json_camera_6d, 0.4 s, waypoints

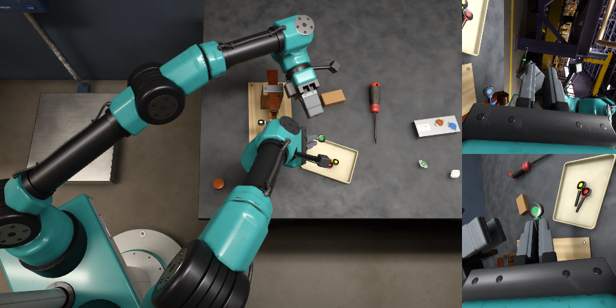R 204 -37 945, 70 -22 68, 5 96 26, 5. L 215 -110 932, 35 93 -6, -4 -4 -100, 14. Camera 1041, 0 -32 -95
{"right": {"position": [0.204, -0.037, 0.945], "rotation": [0.716, 0.149, -0.682, 0.051, 0.963, 0.264], "gripper": 0.005}, "left": {"position": [0.215, -0.110, 0.932], "rotation": [0.934, -0.356, -0.024, -0.042, -0.045, -0.998], "gripper": 0.014}}

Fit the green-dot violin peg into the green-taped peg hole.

{"right": {"position": [0.196, -0.043, 0.945], "rotation": [0.720, 0.127, -0.683, 0.094, 0.956, 0.277], "gripper": 0.000}, "left": {"position": [0.231, -0.079, 0.954], "rotation": [0.932, -0.292, -0.216, -0.220, 0.020, -0.975], "gripper": 0.014}}
